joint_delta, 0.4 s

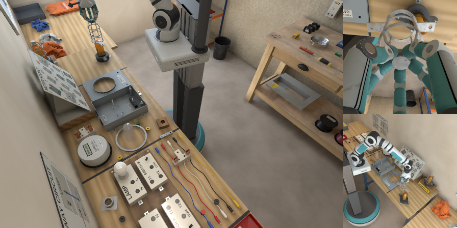R joints 47 27 95 0 58 78, 444 -407 1236, 0 0 -100, -57 -82 0, 22, tips 0 -18 146, 19 -6 146, 12 16 146, -11 16 147, -17 -5 146. Torso joints 904. Base. Camera 414 1011 1889, -22 -58 -78, -94 35 0

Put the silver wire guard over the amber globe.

R526596368494533528485t500514492i480509488m485482486r514481486l521508486 B500500500
